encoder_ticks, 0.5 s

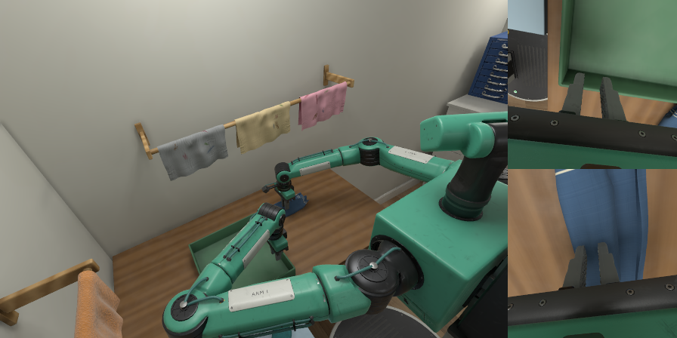R joints 83 -1 -97 62 87 -80 -25, 650 100 830, 1 0 -100, 100 -2 1, 16. L joints 94 73 -101 136 85 -84 -29, 397 311 913, 0 0 -100, 100 -2 0, 22. Torso joints 597. Base. Camera -103 559 1730, 74 -32 -60, -48 -87 -13
2991,2032,939,2749,3034,1140,1765,16,3119,2879,898,3591,3019,1092,1722,22,597,0,0,2048

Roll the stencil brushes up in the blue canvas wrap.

2985,2031,938,2746,3031,1145,1763,16,3119,2879,898,3591,3019,1092,1722,22,596,0,0,2048
